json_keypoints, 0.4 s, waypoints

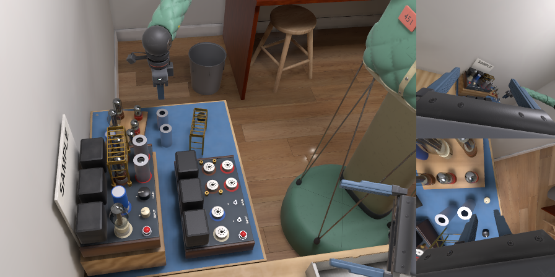R 747 -392 123, 0 0 -100, -30 -95 0, 37. L 735 369 519, 74 -66 -12, -58 -71 40, 110. Base. Camera 1064 508 1061, -31 -54 -78, -89 45 4
{"right": {"points": [747.1, -392.7, 242.9, 755.9, -365.2, 123.0, 738.9, -419.2, 122.8]}, "left": {"points": [645.9, 448.2, 532.8, 697.2, 322.3, 545.1, 771.9, 414.8, 492.6]}, "base": [0.0, 0.0, 0.000]}

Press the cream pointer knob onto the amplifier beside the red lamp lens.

{"right": {"points": [747.9, -398.7, 226.0, 755.7, -371.5, 106.0, 741.2, -426.3, 106.0]}, "left": {"points": [646.0, 448.8, 532.6, 697.3, 322.9, 544.8, 772.0, 415.4, 492.3]}}
